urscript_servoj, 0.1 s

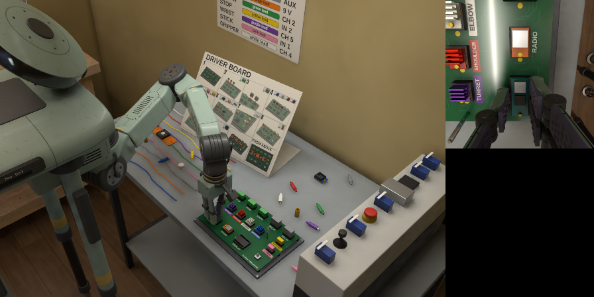R joints -18 106 75 133 68 90 -26, 428 -258 48, 0 1 -100, -100 1 0, 21. Torso joints 617. Base. Camera -127 -913 995, 51 58 -63, 74 -67 0
servoj([-0.3192, 1.8467, 1.3055, 2.3261, 1.1830, 1.5749, -0.4579])
rq_move(210)
set_torso([0.617])
set_base([0.000, 0.000, 0.0000])

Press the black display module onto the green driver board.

servoj([-0.3226, 1.8614, 1.2713, 2.3062, 1.1499, 1.5954, -0.4461])
rq_move(153)
